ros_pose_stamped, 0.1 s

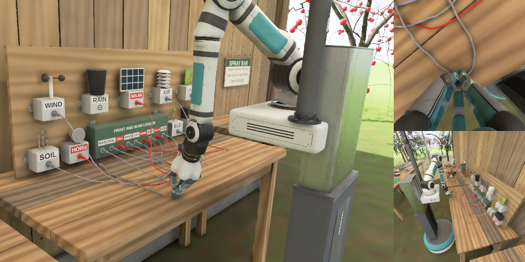R 314 261 19, 35 -6 -93, -94 -3 -35, 0, tips 0 -9 150, 9 -6 152, 4 1 149, -5 3 150, -8 -5 151. Base. Camera -370 1099 514, 58 -78 -25, -79 -60 6
pose: {position: {x: 0.3135, y: 0.2607, z: 0.0193}, orientation: {x: -0.702, y: 0.689, z: -0.149, w: 0.103}}
gripper: {position: 0.0000}
thumb: {thumb_x: 0.0000, thumb_y: -0.0094, thumb_z: 0.1498}
index: {index_x: 0.0085, index_y: -0.0060, index_z: 0.1516}
middle: {middle_x: 0.0036, middle_y: 0.0010, middle_z: 0.1488}
ring: {ring_x: -0.0049, ring_y: 0.0028, ring_z: 0.1498}
little: {little_x: -0.0081, little_y: -0.0054, little_z: 0.1514}
base: {forward: 0.0000, left: 0.0000, turn_left: 0.000}

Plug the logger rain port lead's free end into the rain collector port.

pose: {position: {x: 0.3025, y: 0.2592, z: 0.0191}, orientation: {x: -0.703, y: 0.689, z: -0.146, w: 0.099}}
gripper: {position: 0.0627}
thumb: {thumb_x: 0.0000, thumb_y: 0.0289, thumb_z: 0.1186}
index: {index_x: -0.0430, index_y: 0.0139, index_z: 0.1035}
middle: {middle_x: -0.0263, middle_y: -0.0356, middle_z: 0.1056}
ring: {ring_x: 0.0264, ring_y: -0.0362, ring_z: 0.1053}
little: {little_x: 0.0426, little_y: 0.0153, little_z: 0.1039}
base: {forward: 0.0001, left: 0.0000, turn_left: 0.000}
